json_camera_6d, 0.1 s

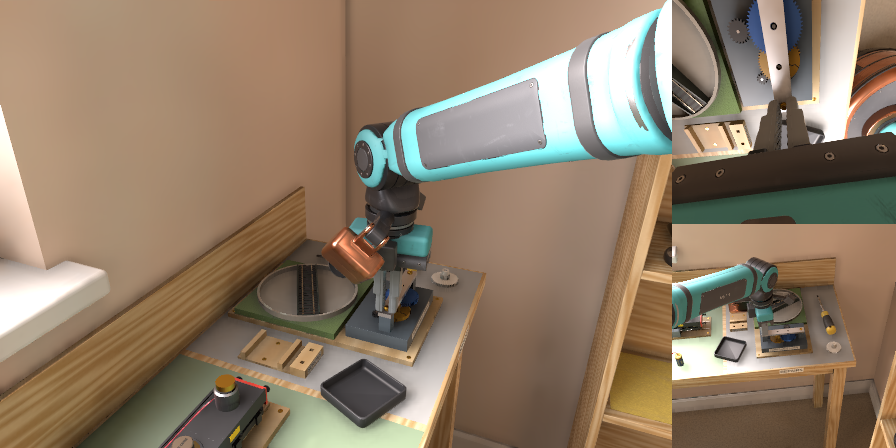R 75 114 755, 1 91 42, 95 12 -28, 8. Camera 494, -1 -91 -42
{"arm": {"position": [0.075, 0.114, 0.755], "rotation": [0.302, -0.399, 0.866, 0.953, 0.121, -0.276], "gripper": 0.008}}

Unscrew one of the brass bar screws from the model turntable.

{"arm": {"position": [0.075, 0.115, 0.755], "rotation": [-0.162, -0.407, 0.899, 0.987, -0.072, 0.145], "gripper": 0.000}}
